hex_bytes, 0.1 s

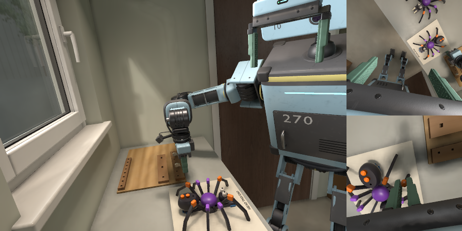R 0 402 646, 1 100 0, -10 0 99, 12. L 233 17 407, 0 100 0, -74 0 68, 110. Base. Camera 1290, -3 27 96, 99 12 0

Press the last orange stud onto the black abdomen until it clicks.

7EA6C67FE800800800FFF800800800800800800000800800800
